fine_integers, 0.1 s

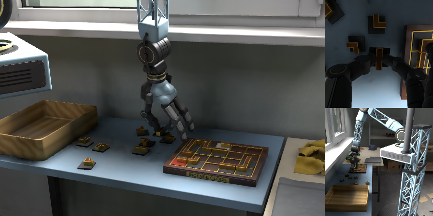R 610 193 85, 13 13 -98, 55 -83 -4, 9, tips 0 -16 175, 30 98 175, 0 16 177, -30 95 177. Camera -61 -992 624, 47 82 -33, 86 -51 -3
60952,19267,8456,-29200,-8736,-2412,871,0,-1635,17548,3034,9785,17507,0,1566,17746,-3034,9475,17651

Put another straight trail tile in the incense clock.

64434,14026,8560,-29151,-9052,-2513,0,0,-785,17188,3034,9564,17633,0,198,17190,-3034,9441,17672
